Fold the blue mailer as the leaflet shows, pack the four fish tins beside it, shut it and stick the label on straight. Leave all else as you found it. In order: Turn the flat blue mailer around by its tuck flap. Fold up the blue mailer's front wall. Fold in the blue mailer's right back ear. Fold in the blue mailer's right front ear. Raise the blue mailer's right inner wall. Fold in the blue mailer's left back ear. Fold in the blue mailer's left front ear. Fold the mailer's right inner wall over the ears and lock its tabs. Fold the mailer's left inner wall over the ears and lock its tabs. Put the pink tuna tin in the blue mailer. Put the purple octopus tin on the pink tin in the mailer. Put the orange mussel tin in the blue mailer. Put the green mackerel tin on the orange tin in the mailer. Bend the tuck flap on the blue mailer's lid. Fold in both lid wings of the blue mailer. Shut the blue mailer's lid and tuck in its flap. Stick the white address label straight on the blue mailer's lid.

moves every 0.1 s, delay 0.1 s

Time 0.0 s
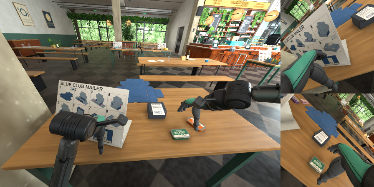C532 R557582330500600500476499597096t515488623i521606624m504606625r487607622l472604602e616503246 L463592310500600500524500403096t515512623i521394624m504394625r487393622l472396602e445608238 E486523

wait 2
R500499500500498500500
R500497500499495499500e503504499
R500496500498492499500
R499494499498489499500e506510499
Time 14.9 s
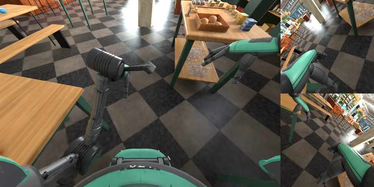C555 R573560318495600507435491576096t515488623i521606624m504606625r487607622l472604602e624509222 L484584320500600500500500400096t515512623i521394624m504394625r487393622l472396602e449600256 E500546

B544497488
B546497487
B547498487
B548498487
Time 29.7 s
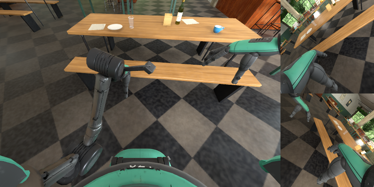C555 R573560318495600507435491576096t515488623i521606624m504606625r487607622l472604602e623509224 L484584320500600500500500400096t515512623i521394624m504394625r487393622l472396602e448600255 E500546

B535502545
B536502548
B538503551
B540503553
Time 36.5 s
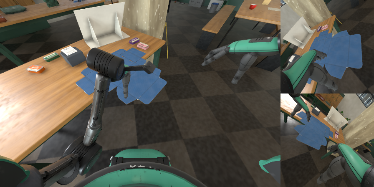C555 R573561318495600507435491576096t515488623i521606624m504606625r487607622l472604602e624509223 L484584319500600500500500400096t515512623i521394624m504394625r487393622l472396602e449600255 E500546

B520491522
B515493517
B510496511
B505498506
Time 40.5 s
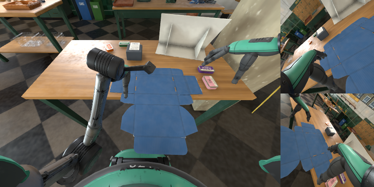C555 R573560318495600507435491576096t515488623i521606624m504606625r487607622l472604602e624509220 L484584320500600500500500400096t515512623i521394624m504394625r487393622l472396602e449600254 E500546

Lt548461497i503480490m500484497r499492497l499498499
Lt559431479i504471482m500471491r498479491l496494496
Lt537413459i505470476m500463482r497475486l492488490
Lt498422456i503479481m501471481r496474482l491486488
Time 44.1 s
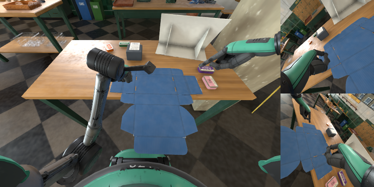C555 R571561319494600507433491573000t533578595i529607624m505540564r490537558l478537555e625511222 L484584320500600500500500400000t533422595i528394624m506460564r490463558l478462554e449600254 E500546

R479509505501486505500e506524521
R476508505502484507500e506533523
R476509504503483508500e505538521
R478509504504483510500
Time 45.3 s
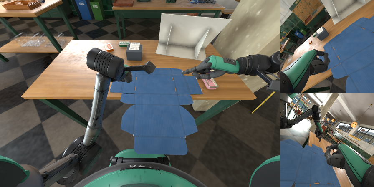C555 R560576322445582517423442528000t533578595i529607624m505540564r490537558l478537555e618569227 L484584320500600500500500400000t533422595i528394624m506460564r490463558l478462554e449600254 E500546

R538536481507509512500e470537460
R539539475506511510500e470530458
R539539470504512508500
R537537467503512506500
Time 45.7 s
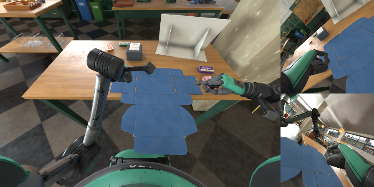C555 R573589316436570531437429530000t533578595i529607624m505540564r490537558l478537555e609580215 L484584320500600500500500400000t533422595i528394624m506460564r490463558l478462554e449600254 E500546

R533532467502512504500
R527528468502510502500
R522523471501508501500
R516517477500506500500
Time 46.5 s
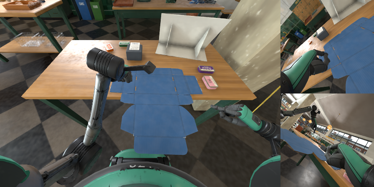C555 R592607296441564548450423541000t533578595i529607624m505540564r490537558l478537555e594585195 L484584320500600500500500400000t533422595i528394624m506460564r490463558l478462554e449600254 E500546

hold
hold
hold
L498503512502510498500e483499503
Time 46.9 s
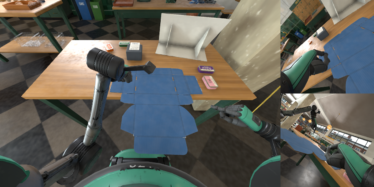C555 R592607296441564549450423541000t533578595i529607624m505540564r490537558l478537555e593585194 L484584320500600500500500400000t533422595i528394624m506460564r490463558l478462554e449600254 E500546

L497507525504521496500e465498506
L494509533506527495500e454495509
L494509533506527495500e454492509
L495509533506527495500e464491507
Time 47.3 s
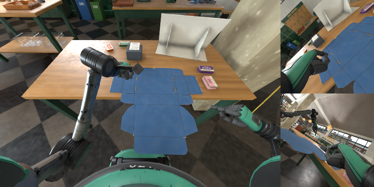C555 R592607296441564549450423541000t533578595i529607624m505540564r490537558l478537555e594585194 L483587331505600505469506405000t533422595i528394624m506460564r490463558l478462554e434598257 E500546

L496509533506528495500e477492506
R500500500 L495509533506528494500
L495509533506527494500
L495509534506527494500
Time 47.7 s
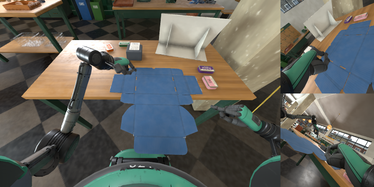C555 R592607296441564549450423541000t533578595i529607624m505540564r490537558l478537555e593585195 L481591344514599508437515424000t533422595i528394624m506460564r490463558l478462554e427594261 E500546

L495510534506527494500
L494509534506527494500
L495510534506527495500
L495513534507527495500
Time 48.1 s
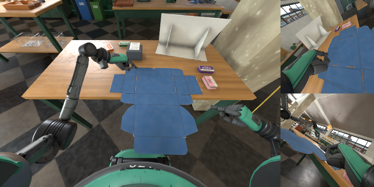C555 R592607296441564549450423541000t533578595i529607624m505540564r490537558l478537555e593585195 L480595357524597508415525454000t533422595i528394624m506460564r490463558l478462554e426587271 E500546

L496519532506526495500
L497532524505520496500
L499542514503512497500e506486514
L499533505502505499500e501495505
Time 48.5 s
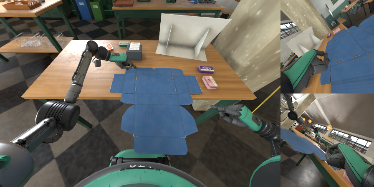C555 R591607296441564549450423541000t533578595i529607624m505540564r490537558l478537555e593585194 L479607367532595506407533481000t533422595i528394624m506460564r490463558l478462554e430578282 E500546

L498514502e498498501
hold
hold
hold
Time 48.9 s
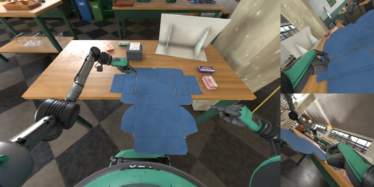C555 R592607296441564549450423541000t533578595i529607624m505540564r490537558l478537555e593585195 L478610368532594506407533483000t533422595i528394624m506460564r490463558l478462554e430578282 E500546

R495523503505499507500 L500511500
R488545506511498513500 L500522500
R479558509515497519500 L500530501
R474555509515497519500 L500527501
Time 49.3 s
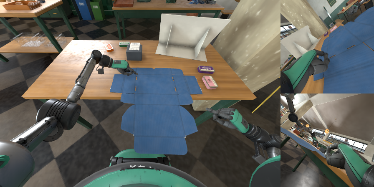C555 R587621298431548554462412530000t533578595i529607624m505540564r490537558l478537555e587593204 L478617368532594506407533483000t533422595i528394624m506460564r490463558l478462554e431578282 E500546

R467551509515496519500 L500518500
R461545508514496518500
R453533508510497515500e480513540 Li500500499
R447522507506498510500 Li501500499
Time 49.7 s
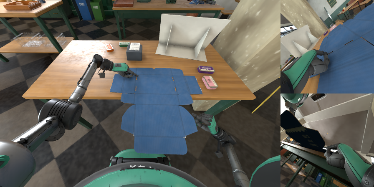C555 R571637302420517557486402510000t533578595i529607624m505540564r490537558l478537555e579602224 L478620368534594507408535483000t533422595i528389622m506460564r490463558l478462554e432579282 E500546

R443512504503498505500e477507500 Li501501499
R441505502502498502500e478505489 Li501501498
R441501501501499501500e477504485
R441500502500499502500e474504488 Li500506499
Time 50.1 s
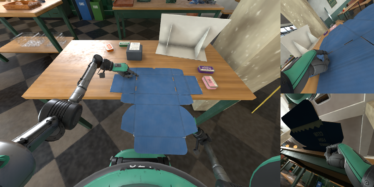C555 R548640303418511556491401506000t533578595i529607624m505540564r490537558l478537555e569604222 L478621368534594507408535482000t533421594i529386619m506460564r490463558l478462554e432579282 E500546

R441500502500499502500 Li501502498
R441500501501499502500 Li500507501
R441500501501499501500 Lt499501501i501504502
R444501502501499501500 Lt499502501i500505503
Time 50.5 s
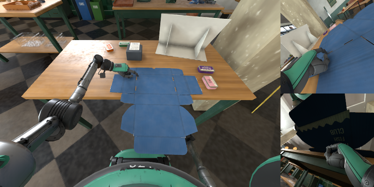C555 R524640303417508555493400504000t533578595i529607624m505540564r490537558l478537555e557605220 L479621368533594507408534482000t533421594i529386617m506460564r490463558l478462554e432579282 E500546

R463500501
Li500506503
Lt500502502i500506503
Li500506503
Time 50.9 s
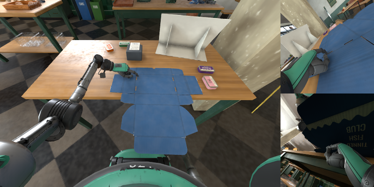C555 R514640303416507554494400504000t533578595i529607624m505540564r490537558l478537555e553605220 L479621368533594507408534482000t532422593i529387619m506460564r490463558l478462554e432579282 E500546

Lt500502502i500507503
Li500507504
R499498500e504500498
R494484500501502499500e506498482 L499506499i500508504
R489467499502505497500e502495467 L500507500t501501502
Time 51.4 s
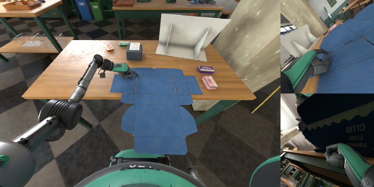C555 R514639303416507554494400504000t533578595i529607624m505540564r490537558l478537555e554605218 L479621368534594507408534482000t532423595i529387620m506460564r490463558l478462554e432579282 E500546

R489456501503509493500e498491457 Li499509503
R493453505503512490500e502488458 L500507499
R495454509501514489500i500504497e506488462 Lt500501501i499510504
R496456512497513489500i500505497e505488467 Li499511504
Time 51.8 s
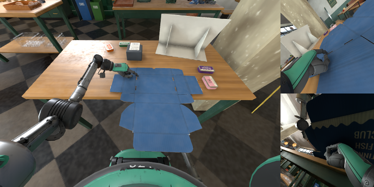C555 R511623305425514565483402502000t533578595i529604625m505540564r490537558l478537555e555601202 L478620369534594507408535483000t533422594i530387620m506460564r490463558l478462554e432578283 E500546

R498463514490509492500i500506496e507490476
R501470515485505495500i500508495 Li498512504
R502475517482502496500i499507495 Lt501503505
R503476519481501496500i498507495 Lt501504506i499513504
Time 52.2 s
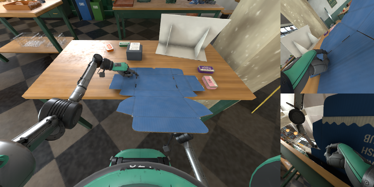C555 R511610310435532569473406518000t533578595i530606622m505540564r490537558l478537555e562598195 L478620369534594507408535482000t532420592i529387620m506460564r490463558l478462554e432578283 E500546

R504477526481501494500i498505496 Lt501505506i499514504
R504480531482501492500i498505497 Li499514504
R504485529485502491500i498507497e576486551 Li499514504
R504489523490502492500i498506498e559482545 Lt500504504i499514504
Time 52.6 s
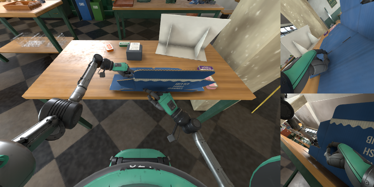C555 R512602319439554558464416540000t533578595i529608619m505540564r490537558l478537555e588595209 L479620369534594507408535482000t533421594i528388620m506460564r490463558l478462554e432578283 E500546

R503490518493502494500i498507498e529490531 Lt500504504i499514505
R502491519493502492500i498504499e497506519 Li500514505
R503494524490504489500i498503500e468521513 Li500515505
R505498530488507486500e454526518
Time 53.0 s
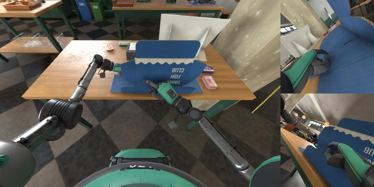C555 R513598326447566554456425549000t533578595i528612618m505540564r490537558l478537555e590596219 L479620369534594507408535482000t533424597i528389621m506460564r490463558l478462554e432578283 E500546

R505504532486509486500e455522526 Lt500501501
R503511533486509487500i499501501e462516532 Lt500501500
R501518533486509489500
R500519527488507491500 Lt500501500i500515504
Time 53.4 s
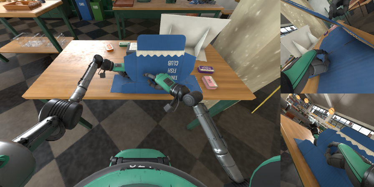C555 R515601338466583545450444566000t533578595i529616618m505540564r490537558l478537555e575603231 L479620369535594507408535482000t533424596i529389621m506460564r490463558l478462554e432579283 E500546

R499512515493504494500i500499501 Lt499500500
Ri500497502
R500502501i499496502 Lt500499500
Ri499494503 Li499516504
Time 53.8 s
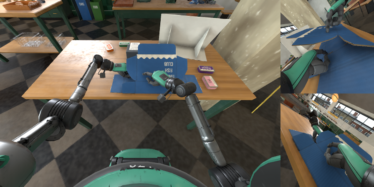C555 R515605343473588539450453573000t533578595i529616619m505540564r490537558l478537555e572603235 L479620369535594507408535482000t532424596i529389621m506460564r490463558l478462554e432579283 E500546

Ri499494503 Lt500499499
Ri498493503 Lt500499499
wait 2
R500503501i498493503
Ri498492503 Li499517504
hold
Ri498492503
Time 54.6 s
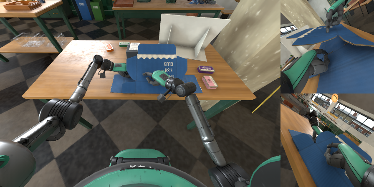C555 R515604344473588540451452572000t533578595i529613621m505540564r490537558l478537555e572603235 L479621369535594507408535482000t533422595i529390621m506460564r490463558l478462554e432579283 E500546

Ri498491503 Li499517505
Ri498491503 Li499518505
Ri498490503
Ri498490503
R500503499499500500500i498490503
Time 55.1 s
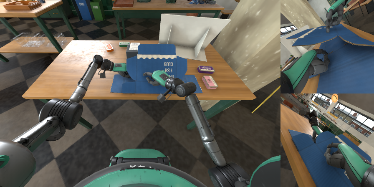C555 R515604344473588540451452572000t533578595i529610621m505540564r490537558l478537555e572603235 L479620369535594507408535482000t533422595i529390621m506460564r490463558l478462554e432579283 E500546

R501496484505496505500
R501488467512492511500
R500488457517490516500 Li499518505
R498493457518491519500i500496501
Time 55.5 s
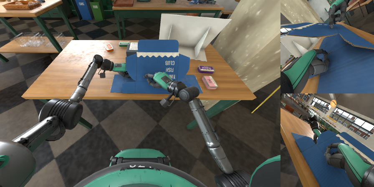C555 R515601335462580547451440563000t533578595i527602624m505540564r490537558l478537555e581600223 L479620368535593507408536482000t533422595i529390621m506460564r490463558l478462554e432578282 E500546

R503500462512494515500i500501499 Li499518505
R511501468506496509500i501503499e557459485
R515501470502496504500e540465483
R522499467500497500500i500503499e528467473
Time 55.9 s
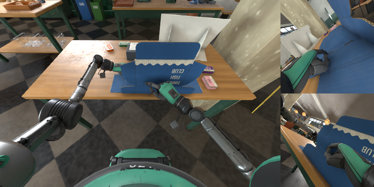C555 R517600321446565554457424549000t533578595i528602623m505540564r490537558l478537555e602586214 L479621369535593507408536482000t533422595i529390621m506460564r490463558l478462554e432578282 E500546

R530496462497497495500i501507498e521466461
R538494464496497493500e514465457 L497492498
R544494471495497493500e503470457 L496471498499501504500i499518505
R548495474496498495500e488478454 L492453497499501505500
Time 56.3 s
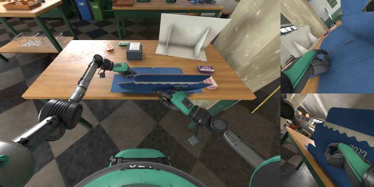C555 R530598307448570549451428550000t533578595i529609621m505540564r490537558l478537555e607574197 L478618368534594507408534482000t533422595i528400624m506460564r490463558l478462554e431579282 E500546

R550496472498498496500e477485452 L488445495499502505500i500498500
R550497471499499498500e472489456 L482446492499503506500i500489498
R550498473499500499500e475489466 L478448491499504507500i500488497
R551498476499500499500 L477449491499504508500i500492497
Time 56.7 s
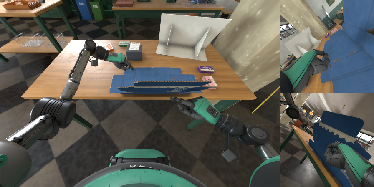C555 R550597296451574546447432551000t533578595i529610621m505540564r490537558l478537555e597569180 L473597366527596505405527485000t533422595i528399625m506460564r490463558l478462554e425574284 E500546

R553499479499500499500e480499483 L477450490499504508500i501493497
R554498480499500499500e483505491 L477449490499504507500
R554498481498500499500e485510496 L477449490498504507500
R554498480e492509502 L477449490498504507500
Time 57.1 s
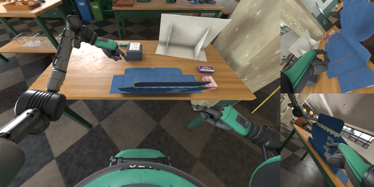C555 R571597287452575545446434552000t533578595i529610621m505540564r490537558l478537555e590570175 L463577361517598503402517490000t533422595i529391621m506460564r490463558l478462554e419566287 E500546

R555498480499499499500e501503503 L477450490499503507500e482465509
R555498480499499498500e509497504 L483464493499502505500e482471505
R554498481e512498507 L492482497
R540498486499500499500e507502506 L499497499
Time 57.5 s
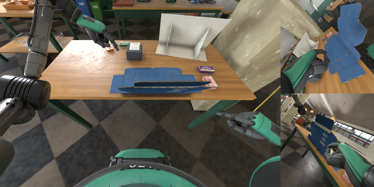C555 R592597279453577544444436553000t533578595i529610621m505540564r490537558l478537555e591571177 L455561358509600501401509493000t533422595i529391621m506460564r490463558l478462554e414555289 E500546

hold
R504499500
hold
hold
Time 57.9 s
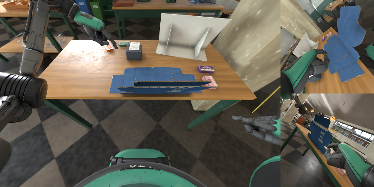C555 R600596277453577543444436553000t533578595i529610621m505540564r490537558l478537555e592571178 L455560358509600501401509493000t533422595i529391621m506460564r490463558l478462554e414555289 E500546

B501499500
B508497500
B517494500
R501501502 B527491499
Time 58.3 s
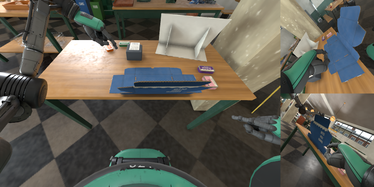C554 R600596277453577543444436553000t533578595i529610621m505540564r490537558l478537555e593572180 L455560358509600501401509493000t533422595i529391621m506460564r490463558l478462554e414556292 E500546

B532489499
B533489499
B527491500
B518494500
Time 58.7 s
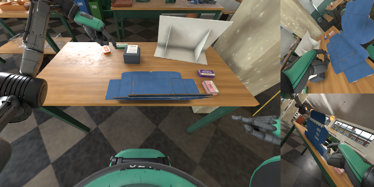C555 R600596276453577543444437554000t533578595i529610621m505540564r490537558l478537555e592571178 L455561358509600500401509493000t533422595i529391621m506460564r490463558l478462554e414555289 E500546

hold
hold
hold
hold
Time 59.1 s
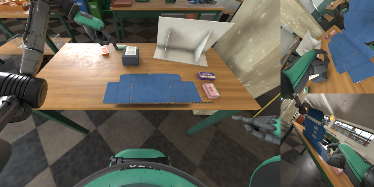C555 R600596277453577543444436553000t533578595i529610621m505540564r490537558l478537555e592571178 L455560358509600501401509493000t533422595i529391621m506460564r490463558l478462554e414555289 E500546

hold
hold
hold
hold
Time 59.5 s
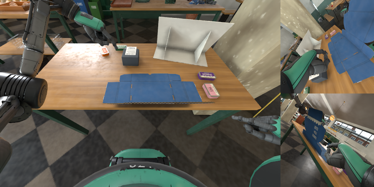C555 R600596277453577543444437553000t533578595i529610621m505540564r490537558l478537555e592571177 L455560358509600501401509493000t533422595i529391621m506460564r490463558l478462554e414555289 E500546

hold
Lt500510511i498500501m500501507r500500502
Lt496531525i496502502m499496532r500503517l502505507
Lt490567530i493505503m499473554r498484552l501500533
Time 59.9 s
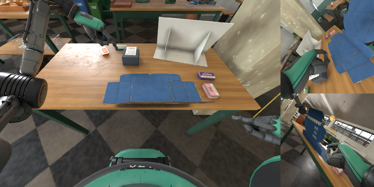C555 R600596277453577543444437553000t533578595i529610621m505540564r490537558l478537555e592571178 L455560358509600501401509493000t533427601i528390622m506461568r490463560l478462554e414555289 E500546

Lt486575518i494504502m499440551r495448560l497472552
Lt487552505r497434541l492433539
Lt491530496r500452512l493435514
Lm500482499r501480499l498461494
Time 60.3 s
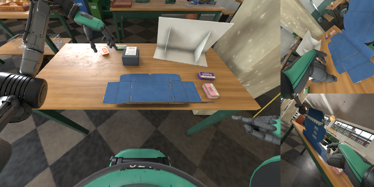C555 R600596277453577543444437553000t533578595i529610621m505540564r490537558l478537555e592571178 L455560358509600501401509493087t518502626i521394624m504406626r487410624l473419610e414555289 E500546

Lt498507498r500489498l500488494
Lm500493499r500492499
L500498497500501500500t500495501i500507501m500504500r500502500l500503502
L500489481501509502500t500489501i500512501m500511500r500511500l500507504e489494497
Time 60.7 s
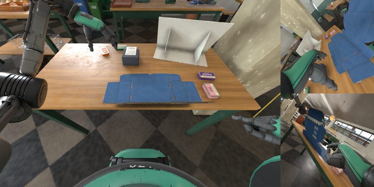C555 R600596277453577543444437553000t533578595i529610621m505540564r490537558l478537555e592571178 L455560358509600501401509493096t515511623i521395624m504394625r487394622l473399604e414555289 E500546

L501479464502518504500t500488501i500514501m500512500r500511500l500511504e478486493
L501472453502523505500t500488500i500512500m500512500r500511500l500510504e473479492
L502471451501524505500t500489500i500512500m500512500r500512500l500511501e475476492
L502472451501524505500t500489500i500511500m500512500r500511500l499509500e477473492
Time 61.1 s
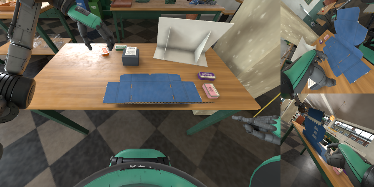C555 R600596277453577543444436553000t533578595i529610621m505540564r490537558l478537555e592571178 L455552344504600502401503517071t515496625i521412625m504409625r488409622l473413610e405549286 E500546

L502472451501524505500t500489500i500512500m500512500r500511500l500508499e479471491
L501472450501524505500t500490500i500505500m500510500r500505500l500502499e481469491
L502472450501525505500t500497500i500504500m500505500r500505500l500502500e484468491
L505474450501525505500t500498500i500502500m500503500r500504500e487467491
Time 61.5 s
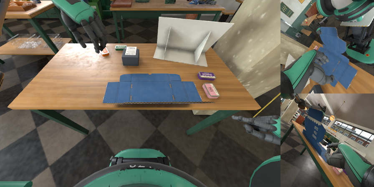C555 R600596277453577543444437553000t533578595i529610621m505540564r490537558l478537555e592571178 L456541325497600504412496548045t515483625i521424626m504423625r488421622l473422609e397537282 E500546

L511477450503525505500t500497500i500503500e491467492
L521486451505525505500t501483497i500509498m500505499e496470495
L531495453508525505500t500498500i500501500m500501500e505479503
L538502457509524505500i500498500e515485511
